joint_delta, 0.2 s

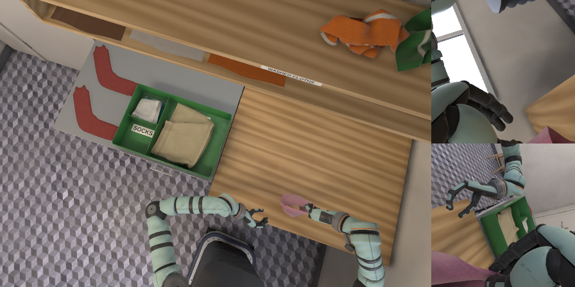R joints 88 52 -31 87 138 -110 -16, 549 -124 1127, 34 4 -94, -19 98 -3, 1, tips 13 31 105, 18 45 106, 4 45 105. L joints 59 53 -44 117 118 -51 -91, 457 4 958, 56 -66 -51, 76 65 0, 23, tips 12 -21 105, 17 -57 106, 3 -57 105. Torso joints 190. Base. Camera 455 220 2073, 19 8 -98, 38 -93 0

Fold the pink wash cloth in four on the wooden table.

R506492497470549468465499t500502500i500498499m500499499 L492497511486536480466501t500500500i500500500m501500500
